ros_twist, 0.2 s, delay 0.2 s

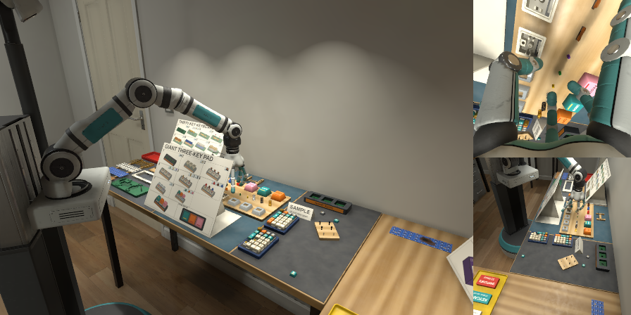R 695 134 84, 0 0 -100, 100 3 0, 55, tips 0 -36 147, 110 -36 132, 21 29 147, -21 29 146, -112 -36 130. Base. Camera 387 -1035 644, 25 91 -34, 96 -28 -2

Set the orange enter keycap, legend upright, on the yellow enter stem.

twist: {linear: {x: -0.163, y: 0.232, z: -0.001}, angular: {x: -0.01, y: -0.03, z: 0.51}}
gripper: {position: 0.055}
thumb: {thumb_x: 0.000, thumb_y: 0.000, thumb_z: 0.000}
index: {index_x: 0.000, index_y: 0.000, index_z: 0.000}
middle: {middle_x: 0.000, middle_y: 0.000, middle_z: 0.000}
ring: {ring_x: 0.000, ring_y: 0.000, ring_z: 0.000}
little: {little_x: 0.000, little_y: 0.000, little_z: 0.000}
cmd_vel: {linear: {x: 0.000, y: 0.000}, angular: {z: 0.00}}
